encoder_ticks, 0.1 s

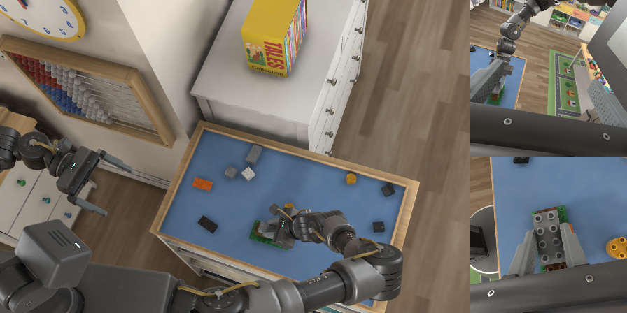R joints 45 55 -94 93 -24 6 -145, 420 -260 83, 12 63 -77, 98 -19 0, 31. L joints 51 40 -33 136 -59 23 -93, 347 56 528, -27 -92 -28, -96 25 11, 110. Torso joints 928. Camera -5 -452 1615, 38 20 -90, 16 -98 -15
2562,2673,983,3106,1780,2117,399,31,2632,2504,1668,3591,1378,2311,992,110,928

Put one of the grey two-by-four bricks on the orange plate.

2559,2661,980,3088,1779,2117,397,0,2632,2503,1667,3587,1377,2312,990,110,927
